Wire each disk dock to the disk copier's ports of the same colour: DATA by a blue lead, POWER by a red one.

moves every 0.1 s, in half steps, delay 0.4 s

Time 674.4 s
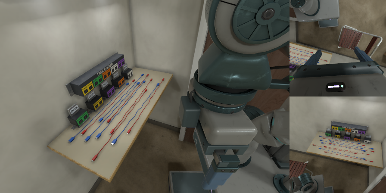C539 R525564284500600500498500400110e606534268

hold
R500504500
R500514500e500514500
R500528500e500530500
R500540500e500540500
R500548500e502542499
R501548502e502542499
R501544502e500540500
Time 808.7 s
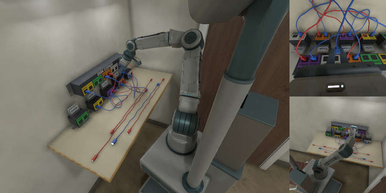C539 R448622475454587518463500407016e550557422

hold
hold
hold
R491502503
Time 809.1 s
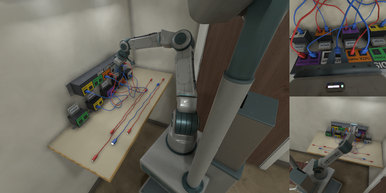C539 R442622478454586521458500409016e546558423

R483502505
R478502508
R478500510
R478502510
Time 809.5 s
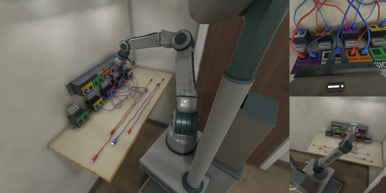C539 R442622478454586521458500409016e545558424

R478502510
R480502511
R483502507
R491502503e505502505
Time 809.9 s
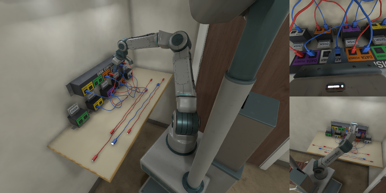C539 R439622480455587521458500409016e541560426

R498502500
R500502498
hold
R500500498
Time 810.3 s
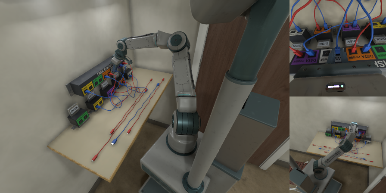C539 R438622480456587521458500409016e541561426

hold
R500500498500500500510
R500500498500500500509
R500500500
hold
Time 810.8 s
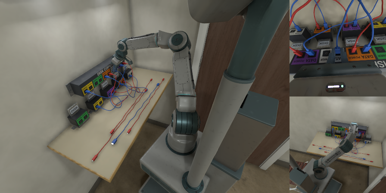C539 R438622480454586521458500409016e542560426

R502500500
R509492497
R519484493500504500500
R542480483500514500500
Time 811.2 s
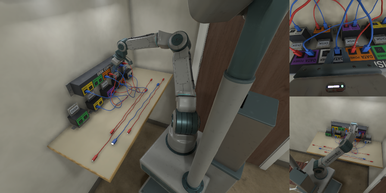C539 R438622480454586521458500409025e542560426

R561482476500524500500
R577494477500530500500
R584508484498534500500
R586518495498536500500e522462435
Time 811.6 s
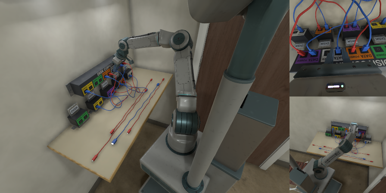C539 R443620478455586524454500411025e546556421

R585524503500536500500e514470444
R583530515500536500500
R579532524500538500497
R576534532498538498500
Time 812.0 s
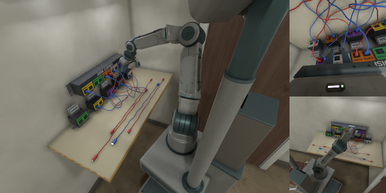C539 R461621475462586534433500426025e552545406

R575536536498536498500
R574538540500536500500
R572538541500536500500e492504509
R570538539500536498500e493508517
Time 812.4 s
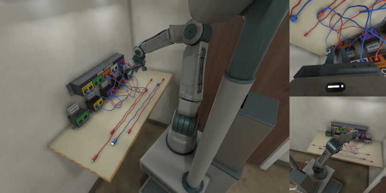C539 R479628480474586543415500448022e551541398

R572540541500538498500
R570540541500538500500
R566542542500536500500
R563546546500536500500
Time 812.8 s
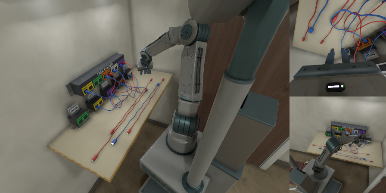C539 R494636489486587548404500473022e549542400

R556550549500536500500
R542554550500536498500e482536556
R527556554500538498500
R502554557500536500500
